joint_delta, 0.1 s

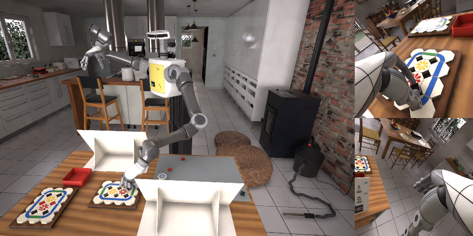R joints 95 59 -48 107 -101 102 -115, 549 -119 1444, 0 0 -100, 100 0 0, 104, tips 9 -10 133, 25 112 135, 7 113 135, -11 113 131. L joints 8 50 -20 88 43 -41 31, 612 491 895, 6 -21 -97, -99 -16 -3, 6, tips 17 -35 123, 19 -66 124, 7 -48 68, -11 -46 61. Torso joints 915. Base. Camera 893 1291 1609, -56 -74 -37, -80 60 1

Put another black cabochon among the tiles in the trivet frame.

L499493500499477495510494t501489496i501510495m500500500r500501501 B500500500
